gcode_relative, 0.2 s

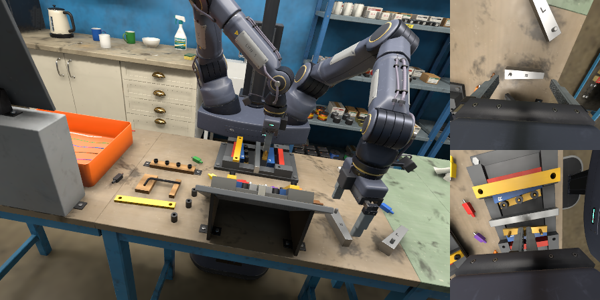R 346 53 66, 0 1 -100, -99 10 0, 5. L 601 244 70, 0 0 -100, 99 12 0, 110. Base. Camera 1085 -26 487, -85 -6 -52, -14 99 10

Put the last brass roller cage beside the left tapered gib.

T1 G91 G1 X0.6 Y-0.2 Z-4.5 A0.0 B0.0 C0.0 S0.3
